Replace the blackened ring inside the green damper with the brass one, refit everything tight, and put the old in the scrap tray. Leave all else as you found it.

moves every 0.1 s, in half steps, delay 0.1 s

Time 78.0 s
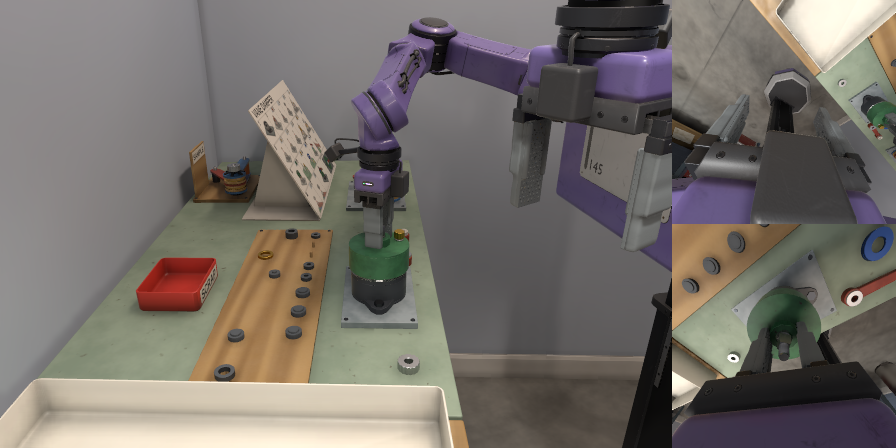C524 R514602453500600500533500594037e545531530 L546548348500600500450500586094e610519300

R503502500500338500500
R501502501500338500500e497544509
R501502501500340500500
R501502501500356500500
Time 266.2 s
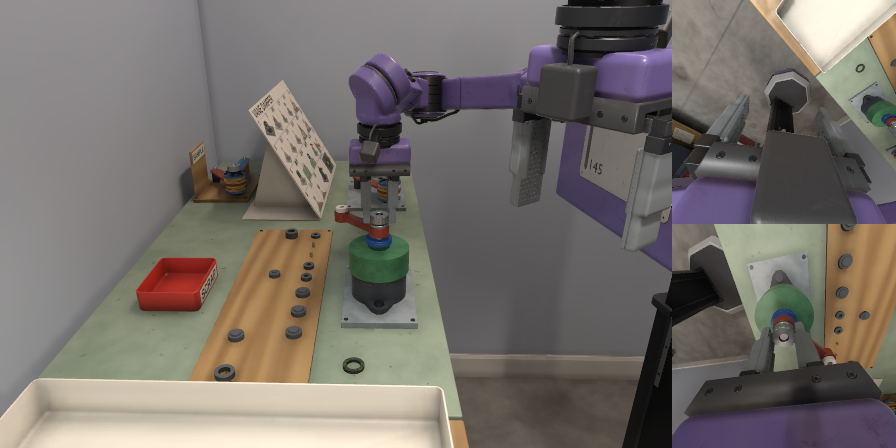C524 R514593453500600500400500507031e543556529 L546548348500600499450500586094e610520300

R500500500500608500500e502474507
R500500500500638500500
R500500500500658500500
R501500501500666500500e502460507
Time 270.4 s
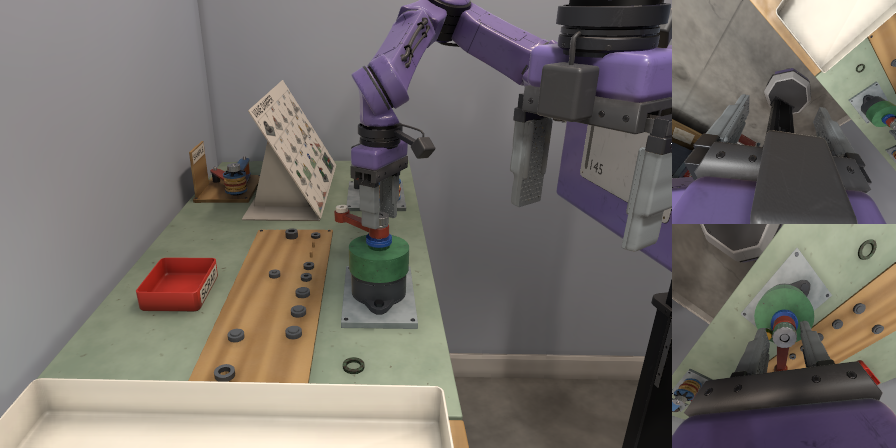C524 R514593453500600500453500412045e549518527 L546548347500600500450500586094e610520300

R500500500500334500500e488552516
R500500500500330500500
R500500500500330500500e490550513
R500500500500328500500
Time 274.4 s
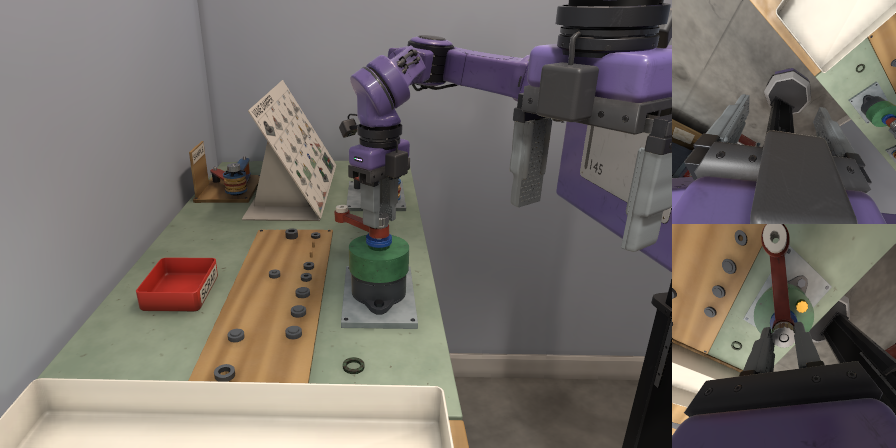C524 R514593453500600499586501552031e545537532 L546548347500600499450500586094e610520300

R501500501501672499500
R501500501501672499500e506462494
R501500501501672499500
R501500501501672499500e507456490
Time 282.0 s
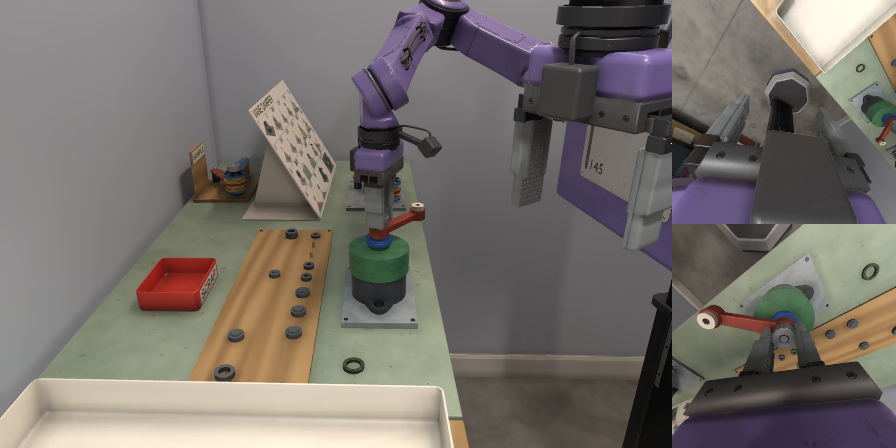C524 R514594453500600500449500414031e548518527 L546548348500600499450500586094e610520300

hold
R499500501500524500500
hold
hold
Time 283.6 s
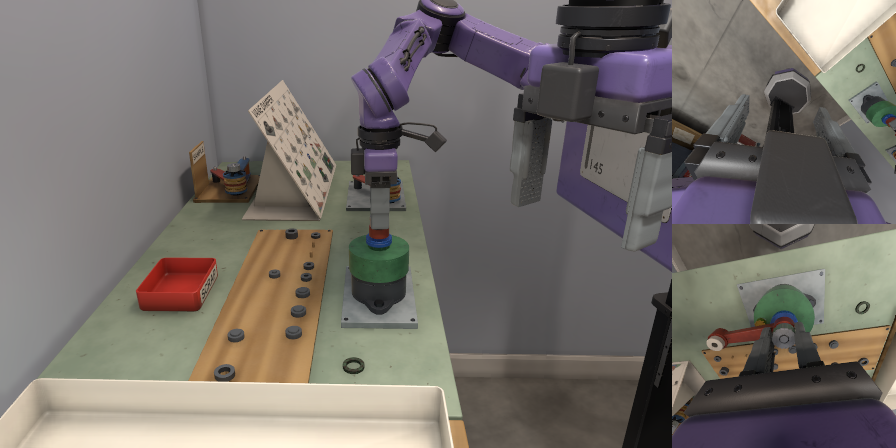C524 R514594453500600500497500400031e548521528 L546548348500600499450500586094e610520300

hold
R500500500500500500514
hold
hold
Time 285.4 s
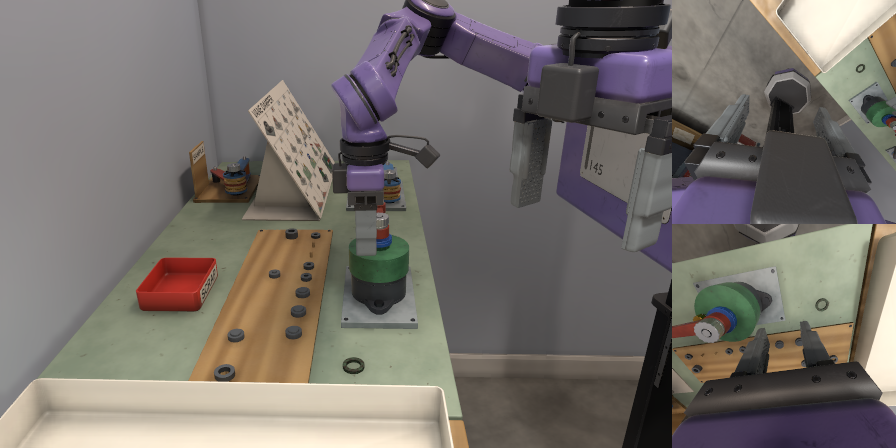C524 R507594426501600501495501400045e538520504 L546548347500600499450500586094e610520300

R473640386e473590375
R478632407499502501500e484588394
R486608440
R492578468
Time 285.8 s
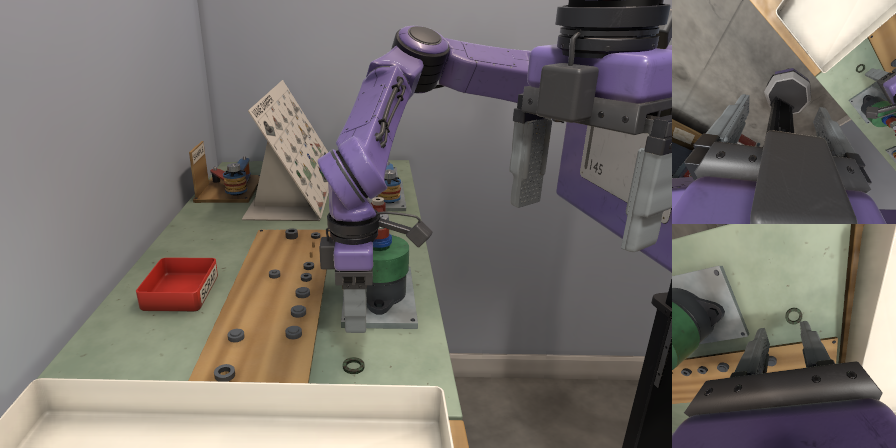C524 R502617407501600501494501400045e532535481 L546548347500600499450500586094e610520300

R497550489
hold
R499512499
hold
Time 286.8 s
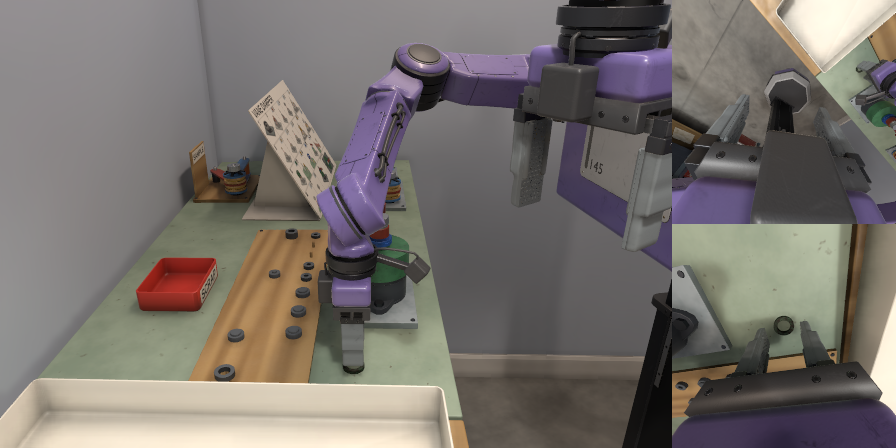C524 R502623406500600500494500400045e532539478 L546548348500600500450500586094e610520300

R500534503
R499540501
R499532501
R500522500
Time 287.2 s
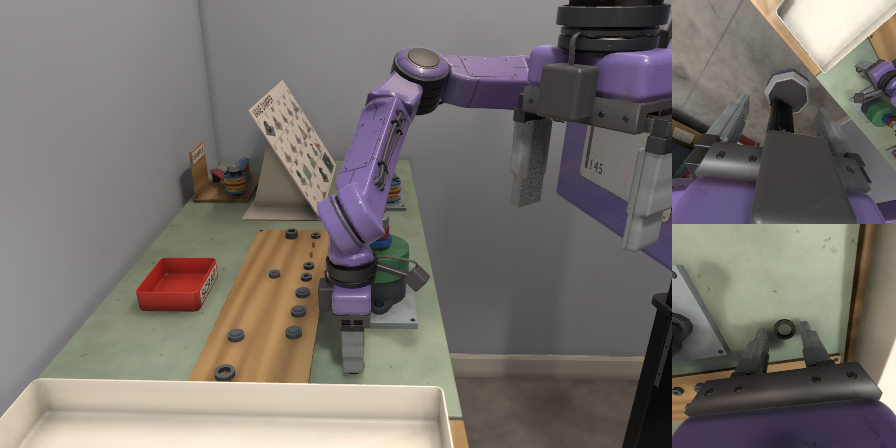C524 R502628406500600500494500400045e532541477 L546548347500600500450500586094e610520300

hold
R500504500499500501477
R500502500e499506504
Re499506504
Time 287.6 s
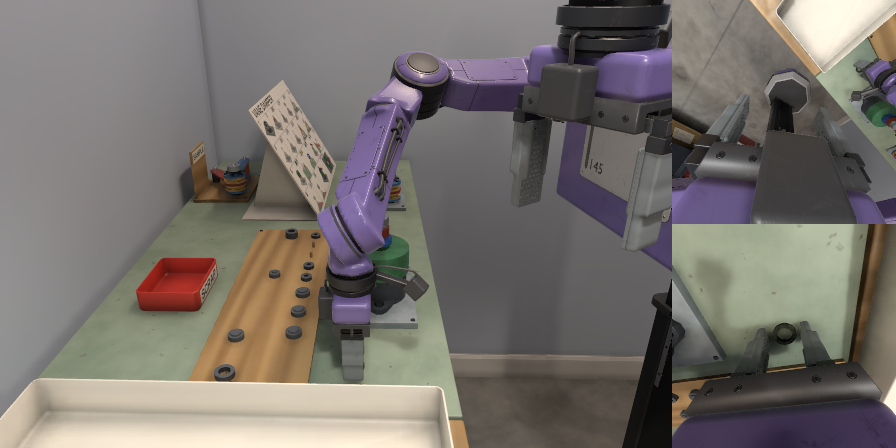C524 R502630406500600500494500400037e532542477 L546548347500600499450500586094e610520300

hold
R500498500
R500484500
R500466503
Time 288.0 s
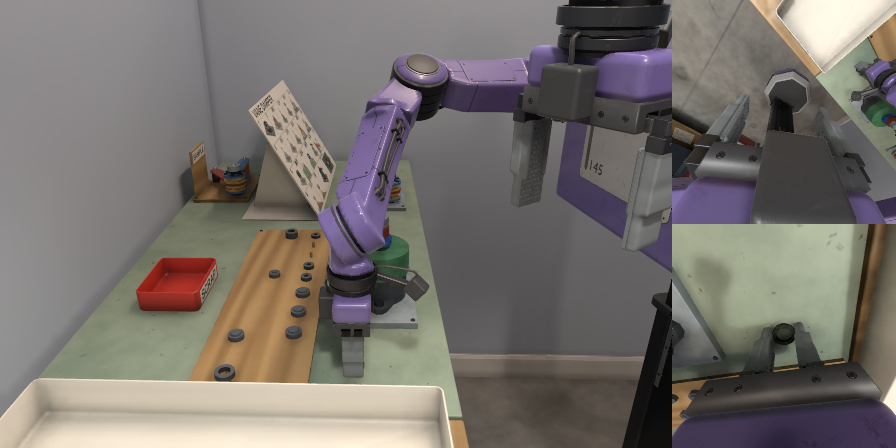C524 R502630406500600500494500400031e531543478 L546548348500600499450500586094e610520300

R495436511
R487416529e500456535
R472420562e499458562
R459440593501502499500e499470582
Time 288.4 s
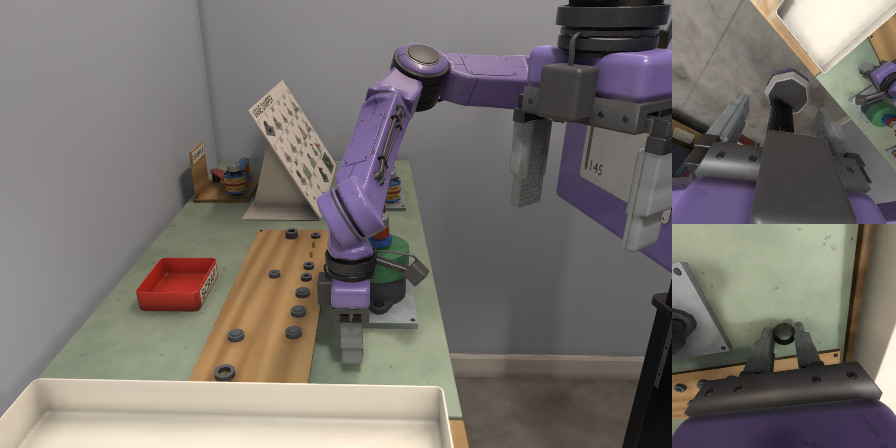C524 R501621408499600500494500400031e532536482 L546548347500600500450500586094e610520300

R444468623e500486596
R434484642e506494607
R429496653501502499500e510502609
R428498658500502500500e513506603
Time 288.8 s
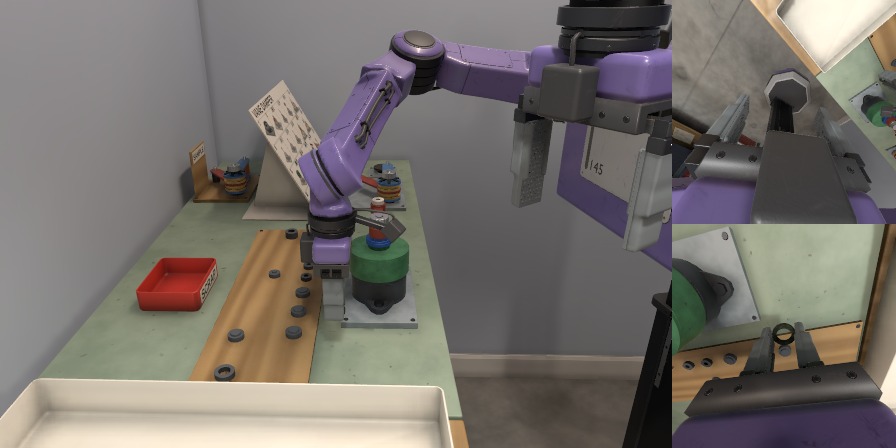C524 R493615426500600500493500400031e532535498 L546548348500600500450500586094e610520300

R426500659e518506597
R428500660500502500500e521512591
R428500660e522514581
R428500660500504500500e522520573
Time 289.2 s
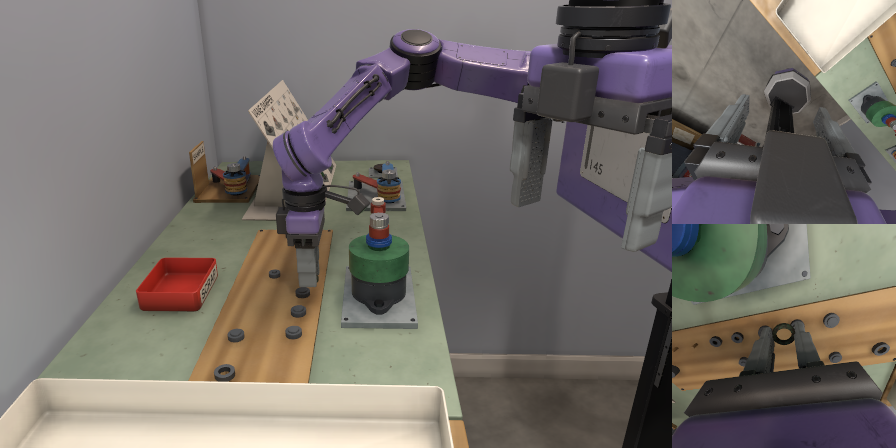C524 R483615447500600500492500400031e534535509 L546548348500600500450500586094e610520300

R428500660e520518560
R428500660e518520550
R426500659501502501500e514522538
R428500658e511520527
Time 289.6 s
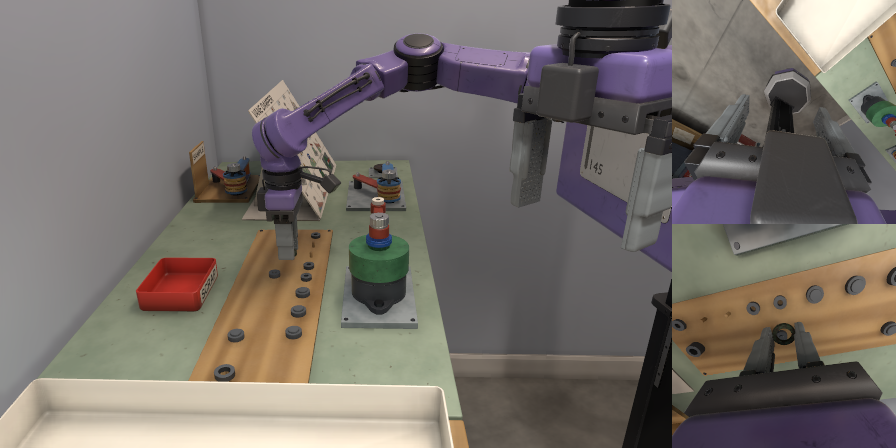C524 R471615474500600499490499400031e539539521 L546548348500600500450500586094e610520300

R432500648501502501500e503524514
R440500633e497522503
R452500606e496518496
R465500577e496514493
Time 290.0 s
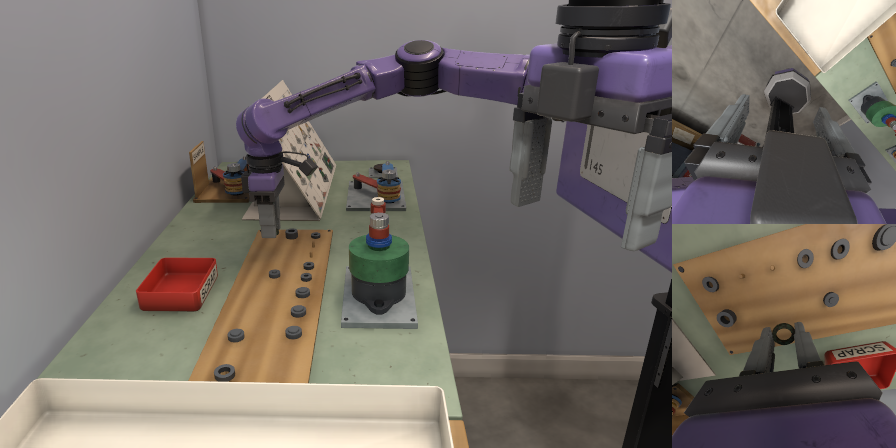C524 R461615497500600499490499401031e539543523 L546548348500600499450500586094e610520300

R479498546e493514493
R488498524e498506496
R495498511500502500500
hold
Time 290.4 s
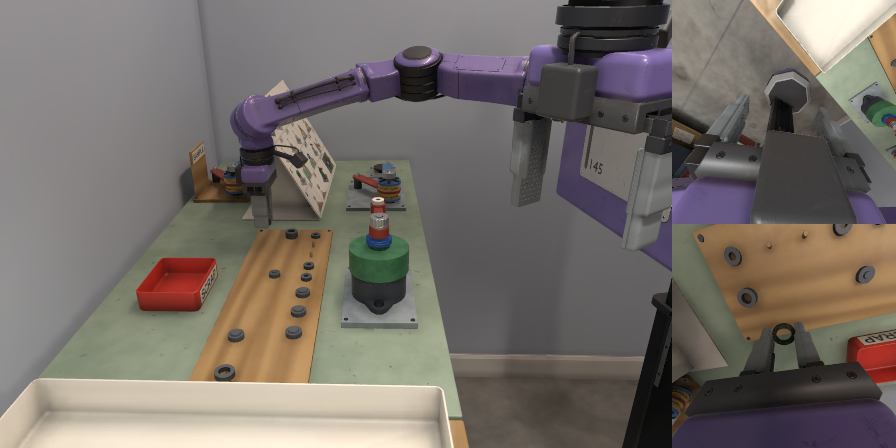C524 R458615505500600500490500401031e538544522 L546548348500600499450500586094e610520300

hold
R500500500
hold
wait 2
B501500501
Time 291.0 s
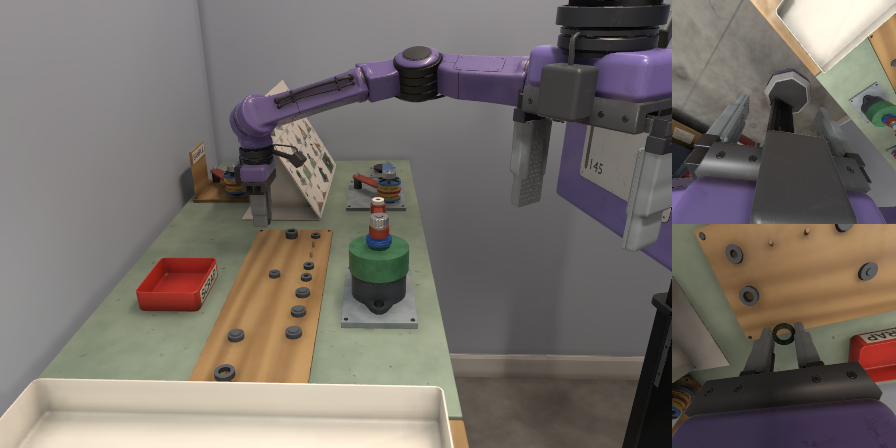C524 R457615505500600500489500401031e538544522 L546548348500600499450500586094e610520300

B507500511
B518500528
R496502496 B531501548
R491504492 L493504493 B539502560
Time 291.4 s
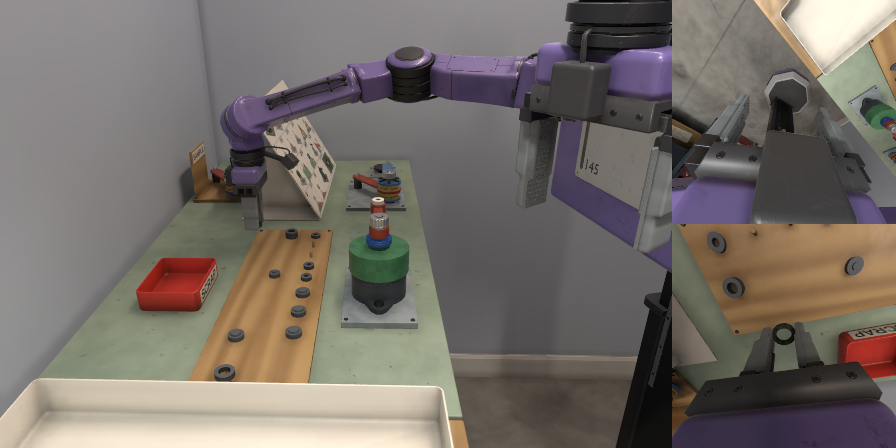C524 R451614498499600499493499400031e533544519 L547547344499600499446500584094e611520299

B540502562
L498502493 B534502552
R506496500501500501500 B523501535
R510492507
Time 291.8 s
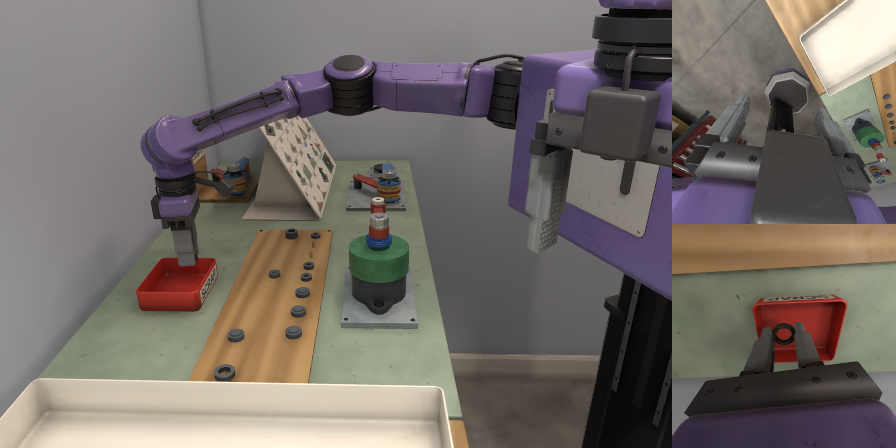C524 R425616461501600500510500400031e502544495 L545549326500600500432500574094e619520294

R509494511 L507494510
hold
hold
hold
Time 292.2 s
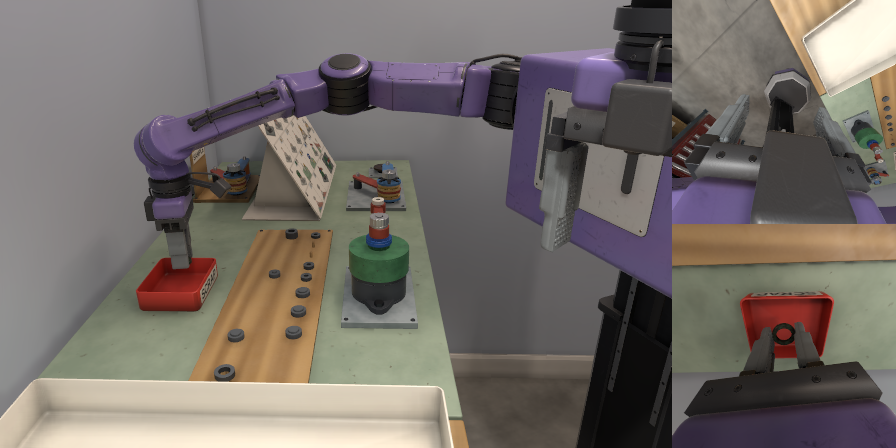C524 R426615463500600500510500400031e502544496 L546548328500600499432500574094e618520294

hold
hold
hold
hold
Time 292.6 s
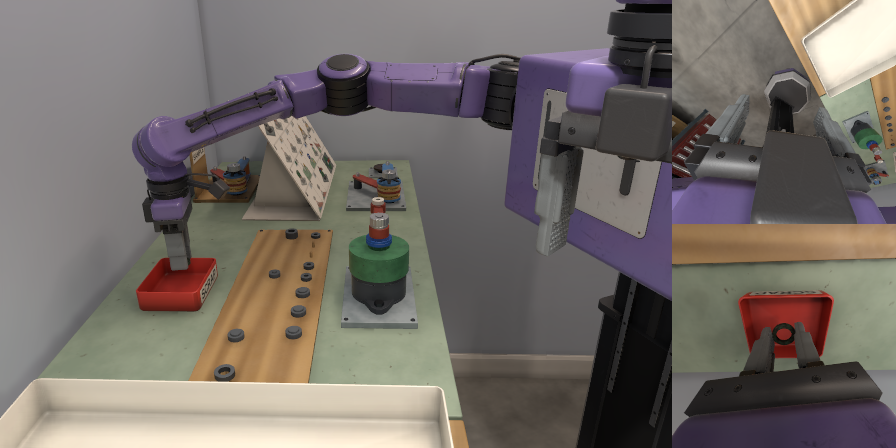C524 R426615462500600500510500401031e502544495 L546548327500600500432500574094e618520294

hold
R499500499
hold
hold
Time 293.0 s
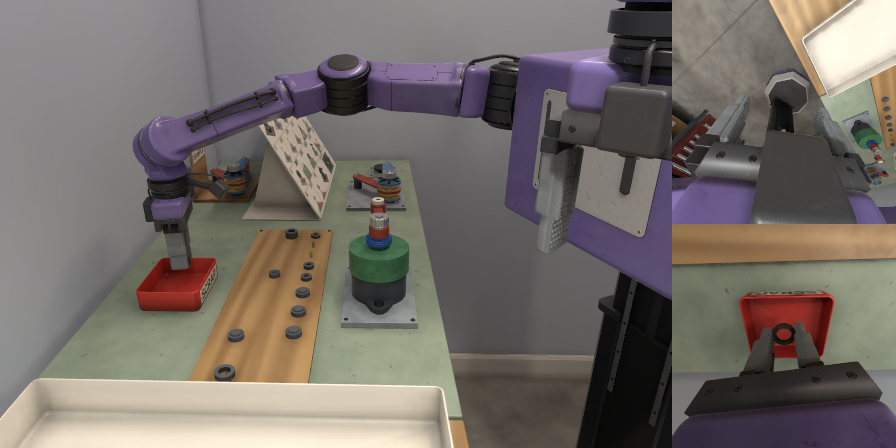C524 R426615462500600500510500400031e502544495 L546548327500600499432500574094e618520294

R501512501
R500526500
R500552500
R500568500
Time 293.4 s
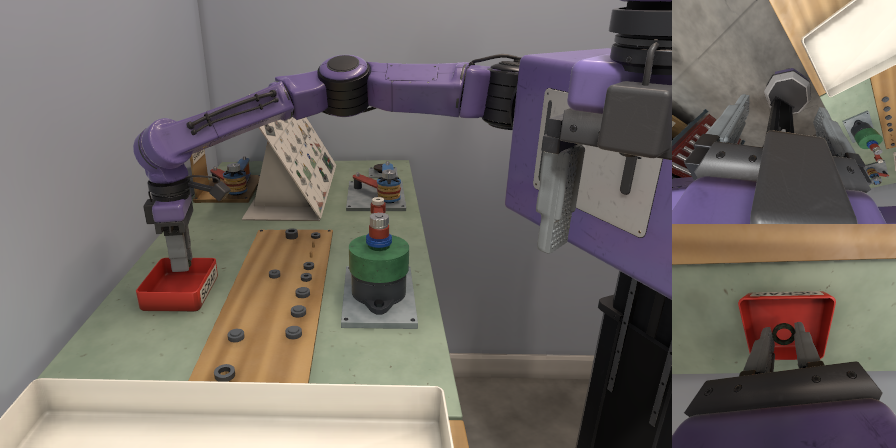C524 R426618462500600500510500400031e501545495 L546548327500600499432500574094e618520294

R500570500
R501558501
R500538500
R500522500
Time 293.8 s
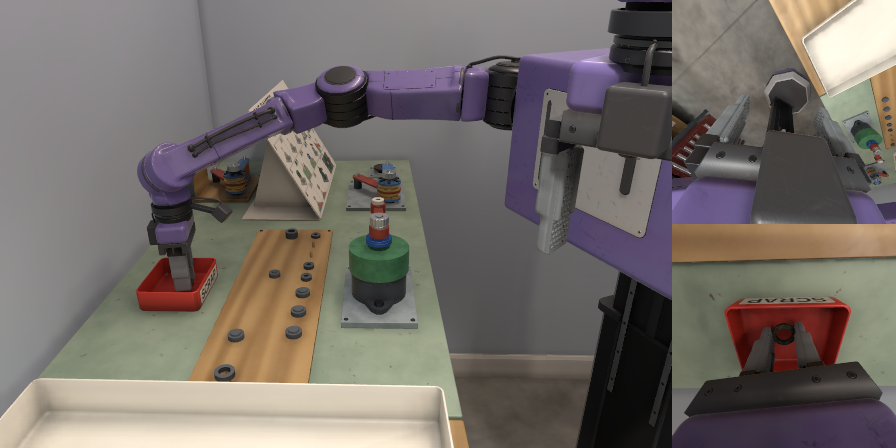C524 R426627462500600500510500401031e501549493 L546548327500600499432500574094e618520294

R500510500
hold
hold
hold
R500500500500500500514
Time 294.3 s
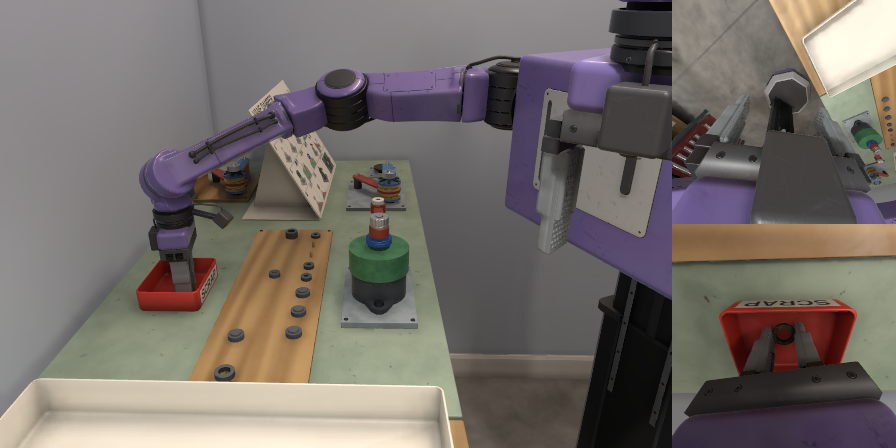C524 R426629462500600500510500401031e501550492 L546548327500600499432500574094e618520294

hold
hold
R500500500
R500492500
R500478500
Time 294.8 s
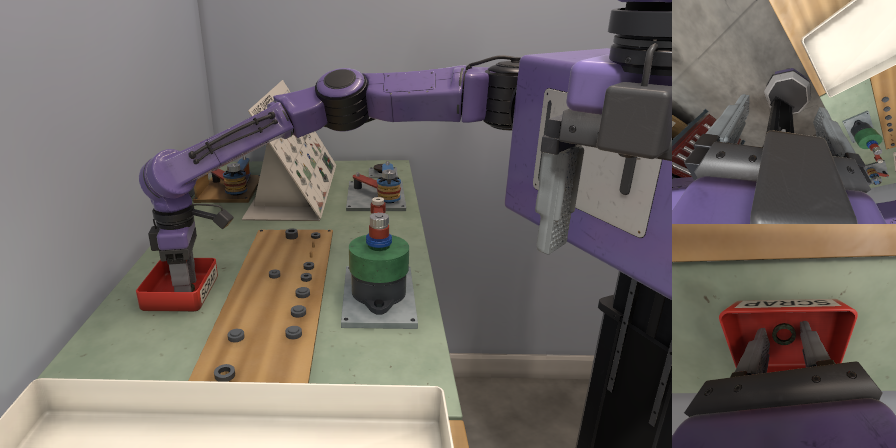C524 R426629462500600500510500401045e501550492 L546548327500600499432500574094e618520294

R500450500
R503418500e503466523
R513386501
R530366503
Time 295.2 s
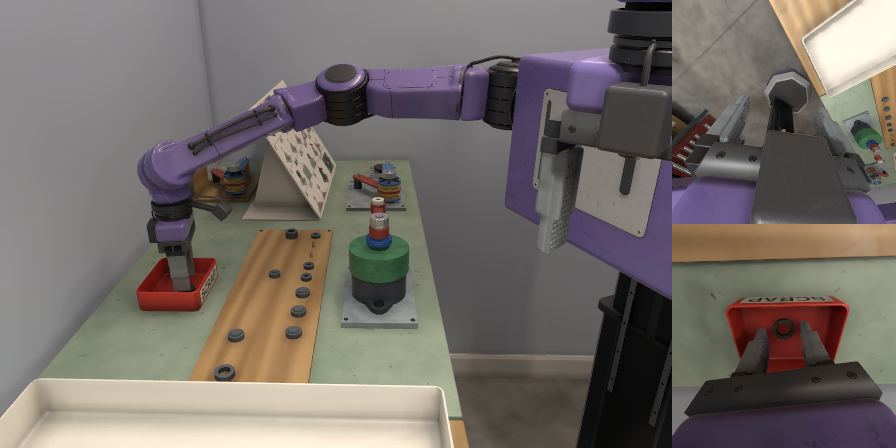C524 R426622462500600500510500401045e501545495 L546548327500600499432500574094e618520294

R554368507
R581384511
R589416513e543454588
R581450511e537478574
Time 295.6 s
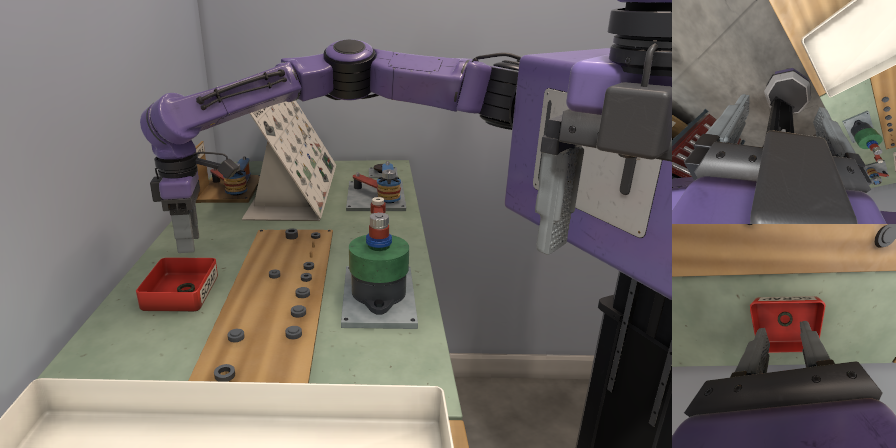C524 R432604463499600500510500401045e505537504 L546548327500600500432500574094e618520294

R558478508e527492550
R535492503
hold
R508500500
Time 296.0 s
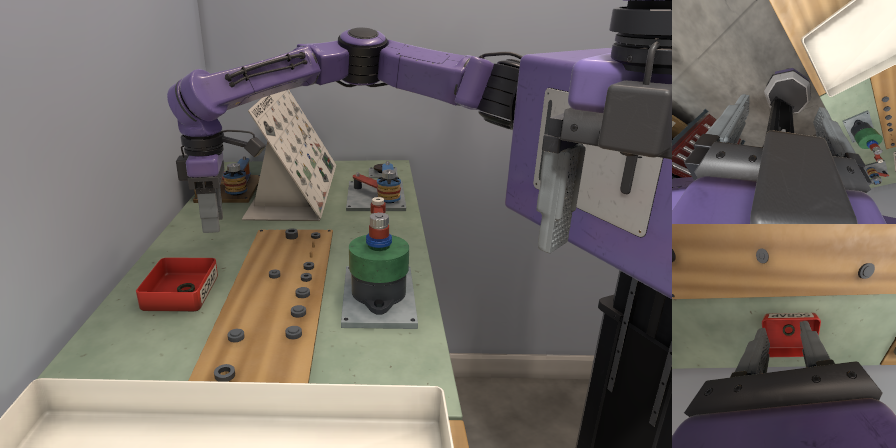C524 R443598464499600500510500401045e510534514 L546548327500600499432500574094e618519294

hold
hold
hold
hold
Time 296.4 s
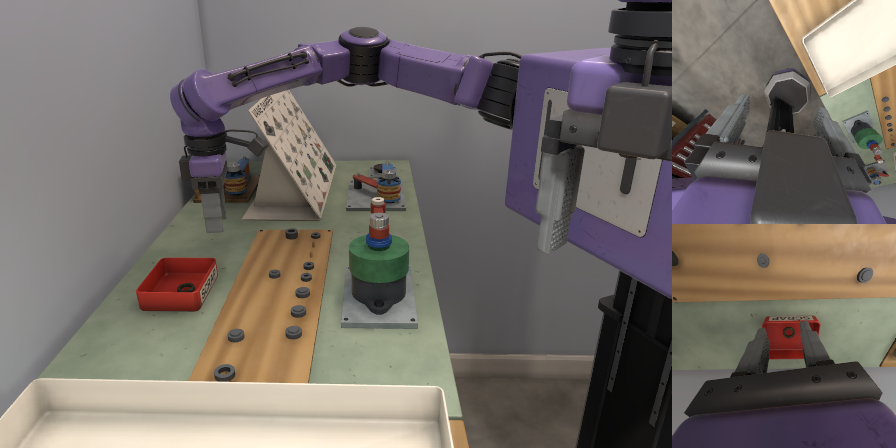C524 R443598464500600500510500401045e511534514 L546548327500600500432500574094e618519294

hold
hold
hold
hold
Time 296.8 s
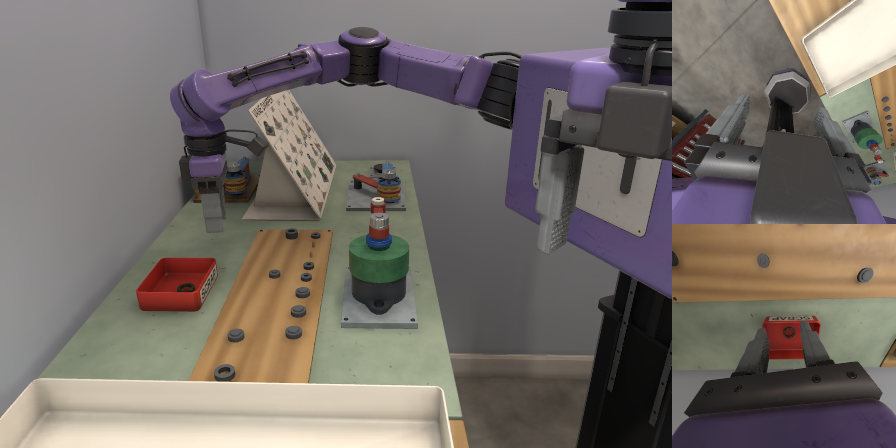C524 R443598464500600500510500400045e511534514 L546548327500600499432500574094e618519294

hold
hold
hold
hold
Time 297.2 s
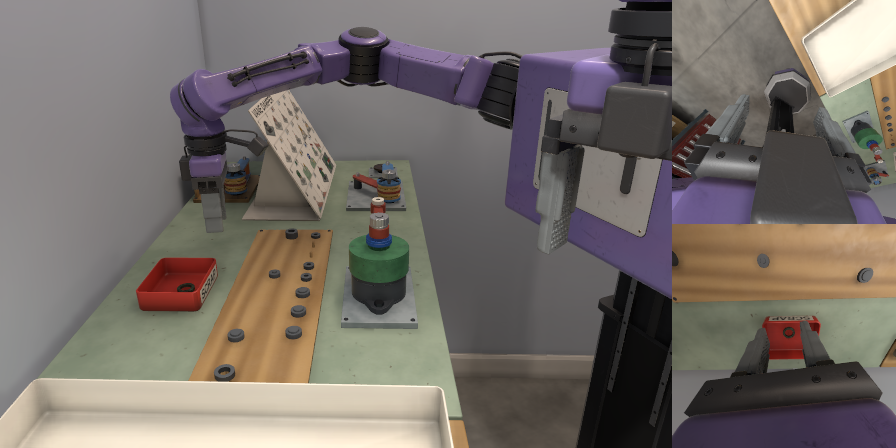C524 R443598464500600500510500400045e511534514 L546548327500600499432500574094e618519294

done
